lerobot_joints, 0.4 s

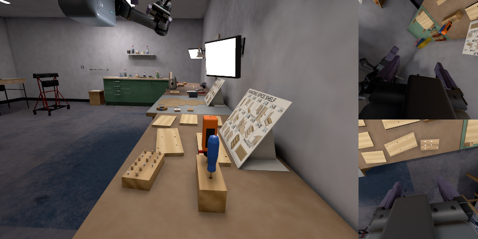R joints -3 124 7 128 -70 28 137, 344 -407 1462, 0 0 -100, 0 -100 0, 94. L joints 69 24 -76 114 -35 -10 -75, 406 -180 1452, 9 -91 -41, 86 28 -42, 94. Torso joints 780. Base. Camera 549 -1087 1227, -4 96 -28, 100 5 2
{"right_j1.pos": -3.3, "right_j2.pos": 123.8, "right_j3.pos": 7.3, "right_j4.pos": 128.4, "right_j5.pos": -69.6, "right_j6.pos": 27.7, "right_j7.pos": 136.7, "right_grip.pos": 100, "left_j1.pos": 69.1, "left_j2.pos": 24.2, "left_j3.pos": -76.1, "left_j4.pos": 113.9, "left_j5.pos": -34.8, "left_j6.pos": -10.3, "left_j7.pos": -74.5, "left_grip.pos": 100, "t1.pos": 780.4, "forward.pos": 0.0, "left.pos": 0.0, "turn_left.pos": 0.0}

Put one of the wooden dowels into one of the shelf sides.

{"right_j1.pos": -3.3, "right_j2.pos": 123.9, "right_j3.pos": 7.3, "right_j4.pos": 128.4, "right_j5.pos": -69.6, "right_j6.pos": 27.8, "right_j7.pos": 136.7, "right_grip.pos": 100, "left_j1.pos": 51.1, "left_j2.pos": 32.1, "left_j3.pos": -65.9, "left_j4.pos": 113.3, "left_j5.pos": -28.6, "left_j6.pos": -20.7, "left_j7.pos": -52.9, "left_grip.pos": 100, "t1.pos": 780.5, "forward.pos": 0.0, "left.pos": 0.0, "turn_left.pos": 0.0}
